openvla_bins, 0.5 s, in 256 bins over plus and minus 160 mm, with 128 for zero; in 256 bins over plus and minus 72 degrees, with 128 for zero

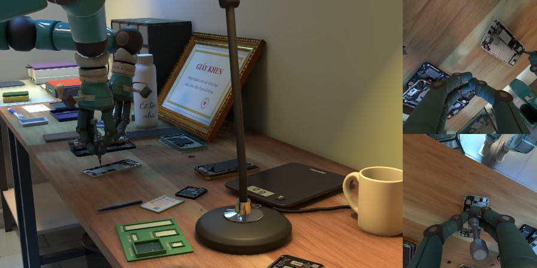R -227 29 1232, 3 97 25, -81 -12 57, 3, tips 0 -9 145, 12 9 146, -12 13 145. L -223 -1 1384, -18 98 1, -34 -5 -94, 0, tips 0 6 145, 12 -4 146, -12 -3 146. Base. Camera 391, -2 -97 -25

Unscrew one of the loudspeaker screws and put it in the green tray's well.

126 127 129 131 220 151 0 128 128 128 128 128 128 128 128 128 128 128 128 128 128 128 0 128 128 128 128 128 128 128 128 128 128 128 128
